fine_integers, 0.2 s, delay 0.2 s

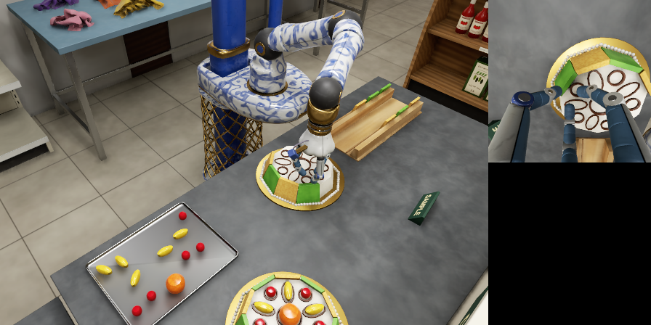R 525 -300 945, 3 -3 -100, -84 54 -4, 27, tips 0 -22 147, 18 11 147, -19 11 147. Base. Camera 931 -932 1675, -53 49 -69, 68 74 1
52528,-29958,94477,-15020,27461,-698,2731,0,-2217,14679,1850,1069,14662,-1863,1060,14683,0,0,0

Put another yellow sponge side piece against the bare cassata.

50414,-22790,96482,-21284,22450,-872,2938,0,-2323,14679,1882,1076,14662,-1979,1120,14684,6,26,0
